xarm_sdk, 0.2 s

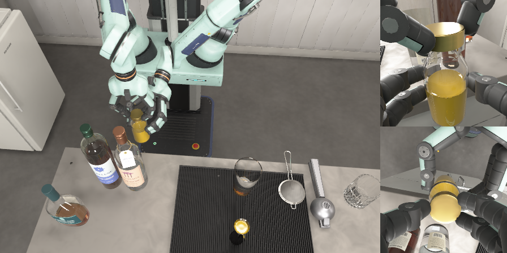R 596 -42 168, 0 0 -100, -13 99 0, 33, tips 0 -28 176, 15 27 177, -15 27 177. L 590 -35 91, 91 -28 -31, -30 -96 -1, 51, tips 0 41 176, 15 -32 178, -15 -33 178. Camera 1177 190 956, -56 -5 -82, -8 100 0
right.set_servo_cartesian([596.0, -41.9, 168.2, -179.9, 0.0, -172.3])
right.set_gripper_position(182)
right.move_thumb(0.0, -28.0, 175.7)
right.move_index(15.2, 26.8, 177.1)
right.move_middle(-15.2, 27.3, 177.3)
left.set_servo_cartesian([590.3, -34.6, 90.6, -178.3, -71.9, -18.8])
left.set_gripper_position(283)
left.move_thumb(0.0, 40.7, 176.5)
left.move_index(15.2, -32.3, 178.0)
left.move_middle(-15.2, -32.8, 177.9)

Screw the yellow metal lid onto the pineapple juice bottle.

right.set_servo_cartesian([596.2, -42.0, 167.1, -179.9, 0.0, -187.2])
right.set_gripper_position(98)
right.move_thumb(0.0, -5.4, 166.7)
right.move_index(15.2, 9.3, 171.5)
right.move_middle(-15.2, 8.9, 171.6)
left.set_servo_cartesian([590.1, -34.4, 91.8, -178.2, -72.0, -18.9])
left.set_gripper_position(200)
left.move_thumb(0.0, 15.8, 169.7)
left.move_index(15.2, -12.7, 172.7)
left.move_middle(-15.2, -12.2, 172.3)
